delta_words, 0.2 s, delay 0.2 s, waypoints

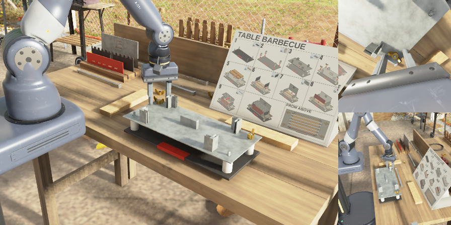R -25 501 1089, 0 100 0, -97 0 -25, 46. Base. Camera 582, 1 45 89, 100 -2 0

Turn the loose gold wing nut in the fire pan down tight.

R near 1 ccw 1 close 44 B500501500
